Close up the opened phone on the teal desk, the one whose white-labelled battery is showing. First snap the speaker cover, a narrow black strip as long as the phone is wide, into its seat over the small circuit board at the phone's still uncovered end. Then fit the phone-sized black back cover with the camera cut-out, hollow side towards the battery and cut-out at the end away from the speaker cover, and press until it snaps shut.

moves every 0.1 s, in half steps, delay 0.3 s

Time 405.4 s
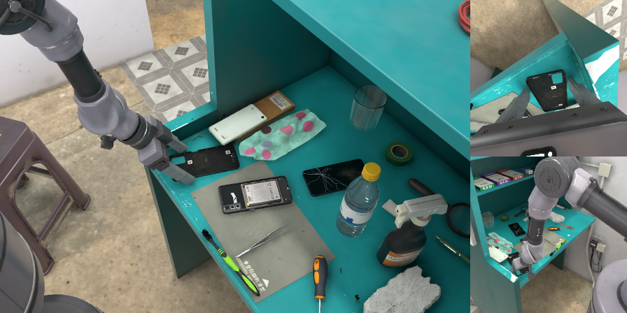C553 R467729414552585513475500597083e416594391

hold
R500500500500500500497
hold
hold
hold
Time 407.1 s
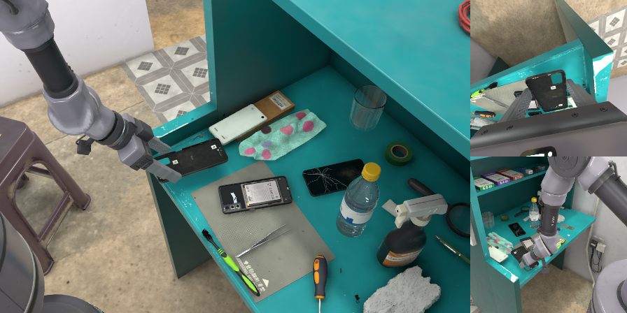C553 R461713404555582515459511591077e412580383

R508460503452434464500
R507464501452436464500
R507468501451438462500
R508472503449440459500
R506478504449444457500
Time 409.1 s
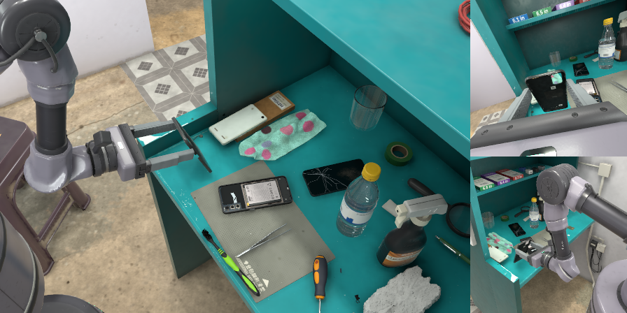C553 R469697408586522546546502411077e423603387

hold
R500504500
R501510502
R495518498497500504500
R486524491496500509500
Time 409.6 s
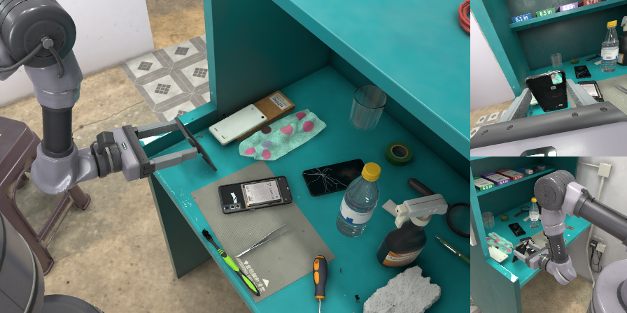C553 R470699410587519546547500412077e424608389

R472528485492500515500
R460538480489500522500
R458548479487500527508
R459556478486500530500
R462560479483500529500
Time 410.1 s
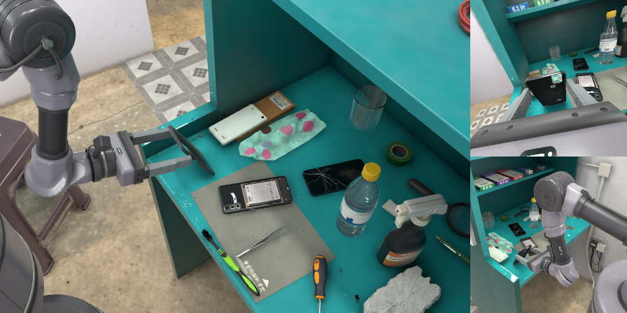C553 R466704408585527545547500412077e423608390

R463560481484500526500
R464560483486500525500
R469562484488500524500
R475558486490500523500
R480552488490500521500
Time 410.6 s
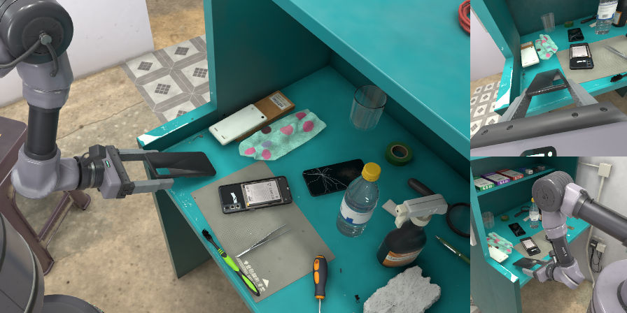C553 R455719402576551540546500411077e422608391

R485546492490500516500
R490538494491500514500
R494526496494500510500
R496516497496500506511
hold
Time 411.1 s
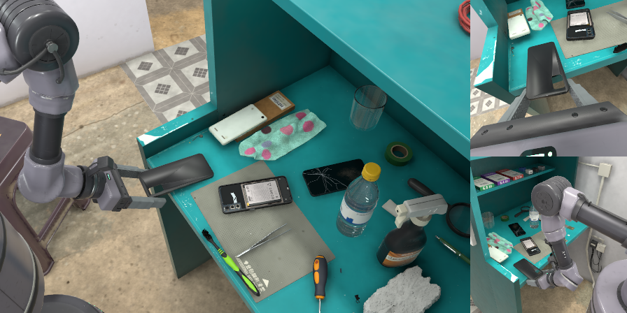C553 R449734399566567534546500411077e423612391

R500502500499500503500
R500500500
hold
hold
R500498500
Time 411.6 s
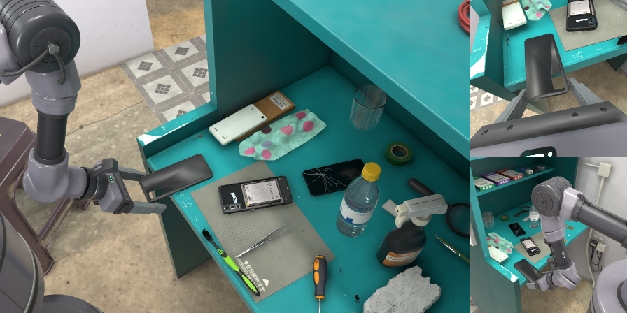C553 R449737399563571533546500411088e423612391

R500484500
R503470501499500503500
R506468504496500509500
R514470506491500518500
R517480507488500524500
R516488510486500525500
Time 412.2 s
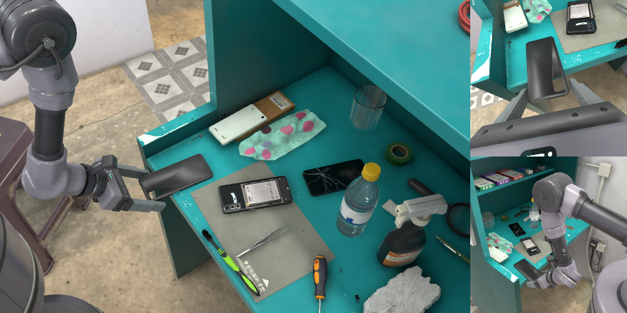C553 R449733399562571533547500411088e423608390

R514496509490500516500
R510502506495500507500
R506502504
hold
hold
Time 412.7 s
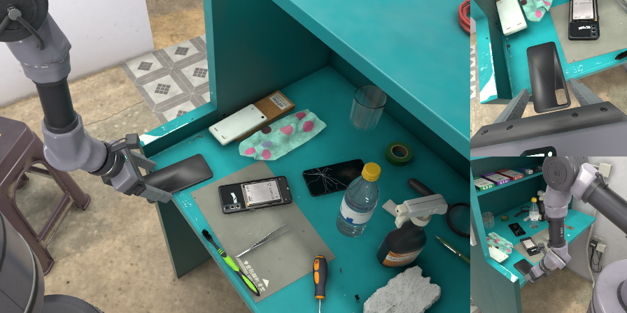C553 R453729401548584525547500412088e420592384

R500500500501500502497
hold
hold
hold
R500500500500500500497
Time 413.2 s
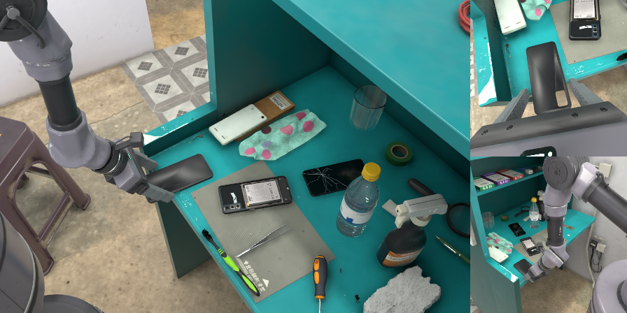C553 R453729401547585525546500411088e420591383

hold
R500500500500500500497
hold
R500500500500500500497
hold
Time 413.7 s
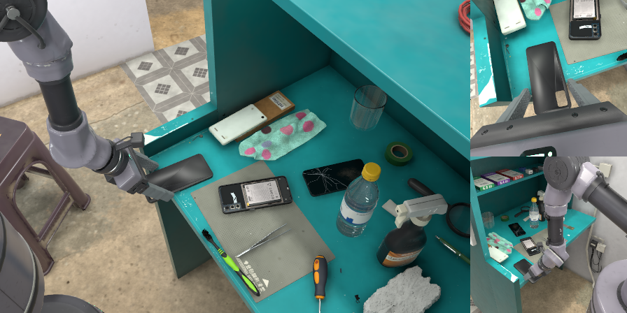C553 R453729401547585525546500411082e420591383

R500500500500500500497
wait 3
R500490500
R502478499
R509468500506504504500
R519462502514508511500
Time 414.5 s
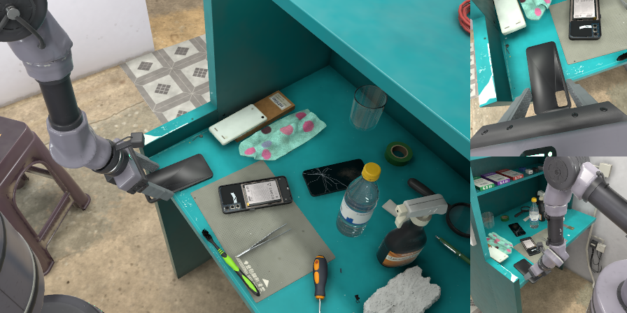C553 R453729401547585525546500411077e420591383

R532464497521514519500
R544468493523516522500
R549476490516514523500
R551480490511512521500
R550484488502508517500
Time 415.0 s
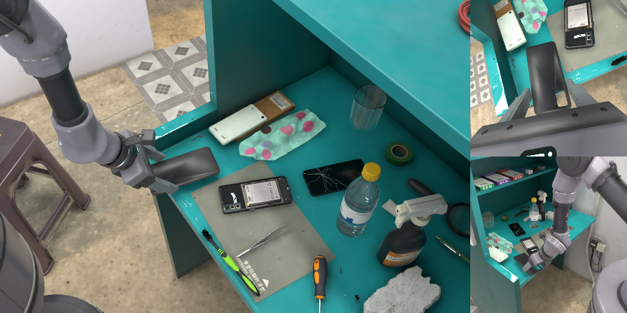C553 R459720401541586532538515409077e420583375

R551488485492506511500
R551492485487504505500
R552496487482504500500
R546498490481504494500
R539500493484504490500
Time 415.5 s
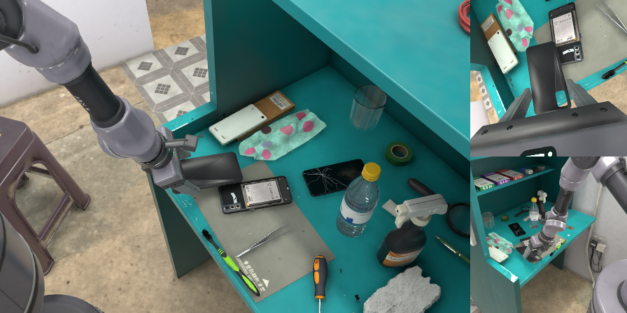C553 R473715397530590531527523406077e423580365

R530504493485502492500
R531506491485502492500
R539506493486504487500
R542506494488504481500e505520518
R544510493490504476500
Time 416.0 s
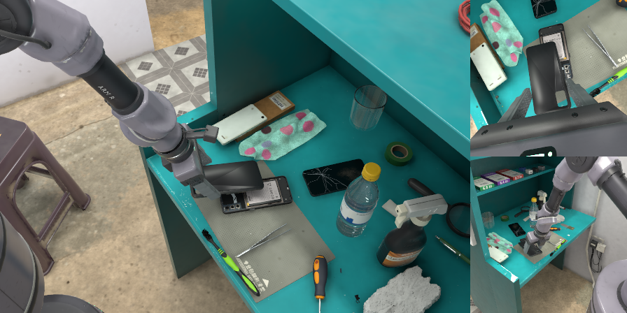C553 R484716394535592515524507403077e424583367

R555518497493504472500
R543528500498504479500
R525524501502502486500
R512522501
R503520501501500497500
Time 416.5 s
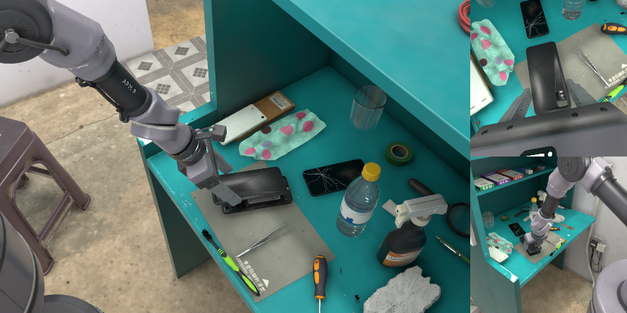C553 R496719392551586505520494402077e427589371

hold
hold
hold
R500502500
hold
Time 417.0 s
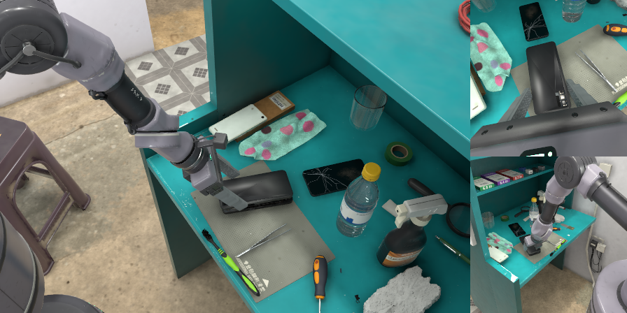C553 R498723392555583506519494402077e429595372

R500504500
R500508500
R502510499
R502510499
R504506498
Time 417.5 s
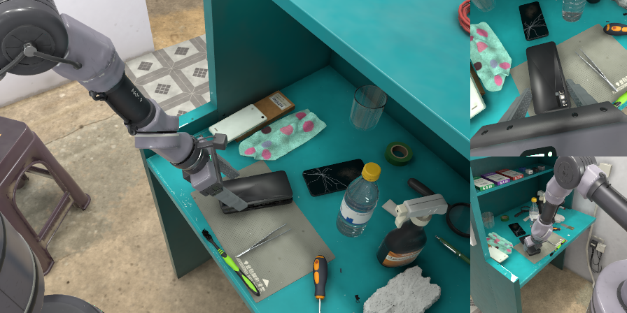C553 R498724392555583506519494402077e429596373

R505502497
R504502495503500501500
R503502496505500502500
R502502499508500503500
R502504499508500503500
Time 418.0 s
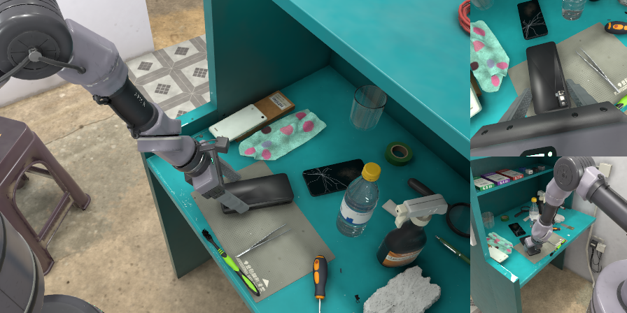C553 R499726392555583506519494402077e430597372

R500504500505500504500
R500504500503500505500
hold
hold
hold
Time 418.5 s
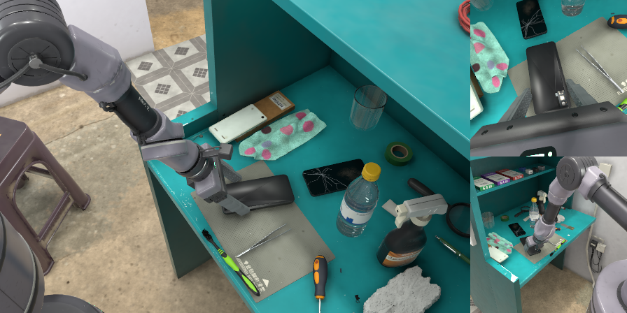C553 R499727391553584511519500402077e431598370

R500500500498500501508
hold
R501500502500500500500
hold
R498494501
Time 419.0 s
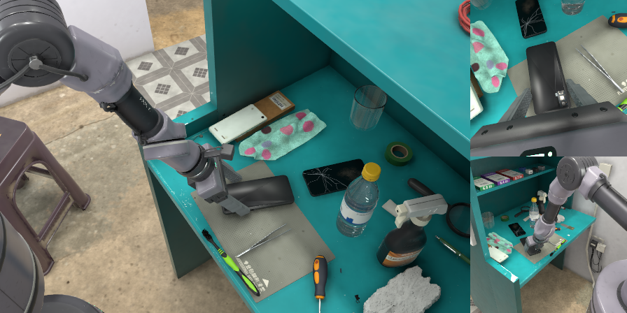C553 R499727391552585511519500402077e432598369

R499482498
R504478500500500500460
R517486502
R528496506
R537504506
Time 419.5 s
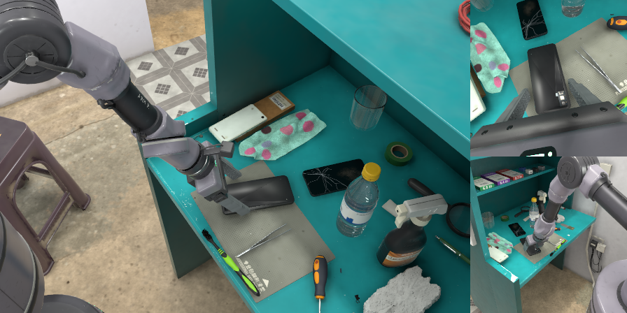C553 R499725391552585511519500402085e431596369

R539504507499500498500
R535506507
R523504506
hold
hold
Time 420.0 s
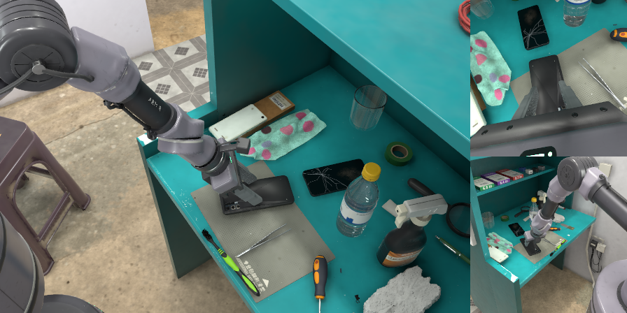C553 R508724393552585510520500402045e432599369

R503500501500500500495
R503500501
hold
hold
hold
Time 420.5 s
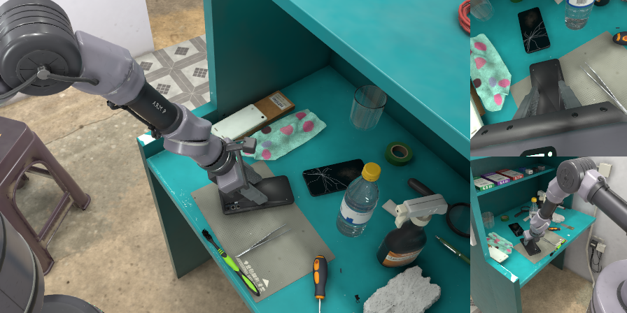C553 R510725393552585510520500402045e433601369

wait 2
R500506500
R500510500
R500512500
R497512499
R497514499
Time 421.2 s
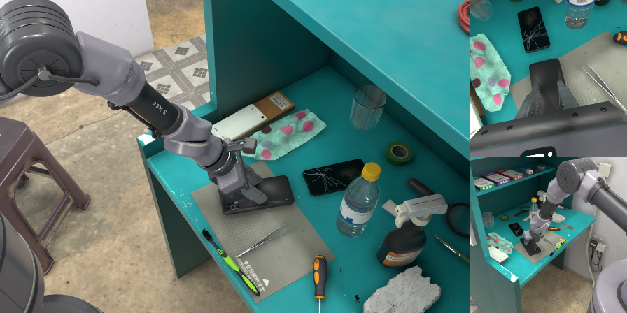C553 R510726393552585510520500402040e433601369

R497518499
R497522499
R495526498
R495528498
hold
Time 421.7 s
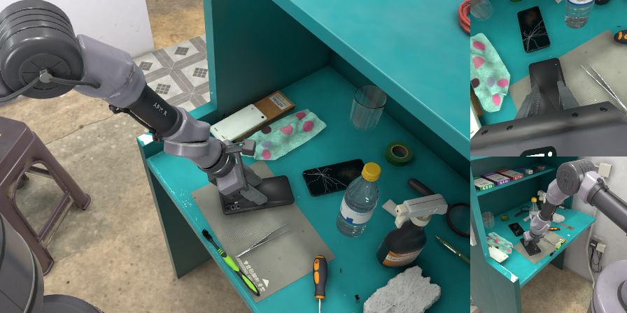C553 R510726393553584511520500402040e434603369

hold
R497518499
R497508499
R498500501
R500490500
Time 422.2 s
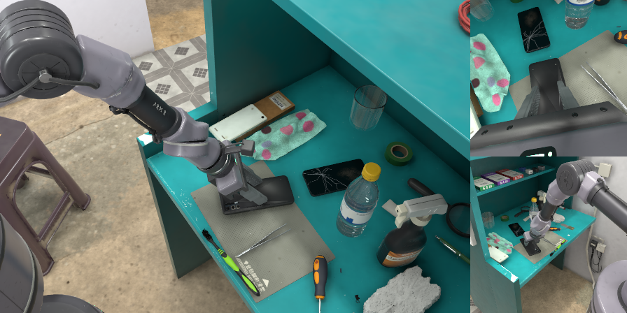C553 R510726393553584510520500402040e434603369

R499480498
R495472498500500500540
R482454496500500500540
R472430494500500500540
R461418491500500500540
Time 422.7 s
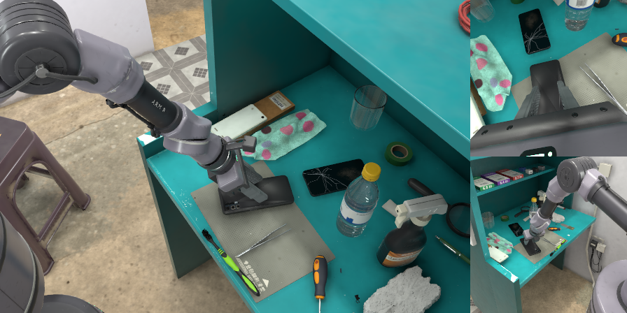C553 R510723393552585510520500402040e433600369

R456420489
R464438491
R475462495
R487484497
R495498498
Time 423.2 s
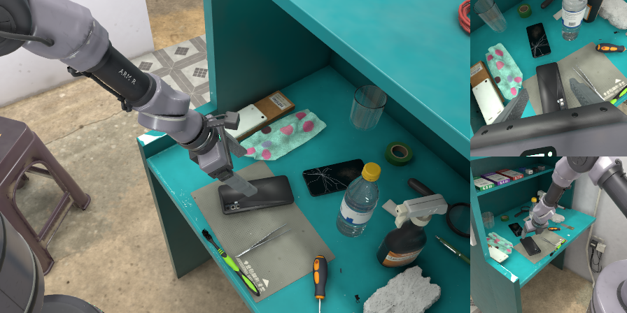C553 R502703392553584511520500402090e424583366

hold
hold
hold
hold
hold
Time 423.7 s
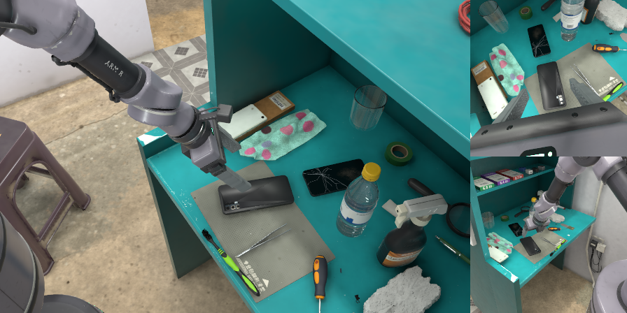C553 R499700391552585510520500402090e421578365

hold
hold
hold
hold
hold
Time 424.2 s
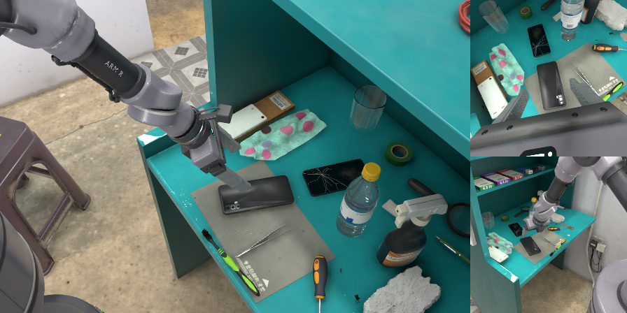C553 R499700391552585510520500402090e421578365

done
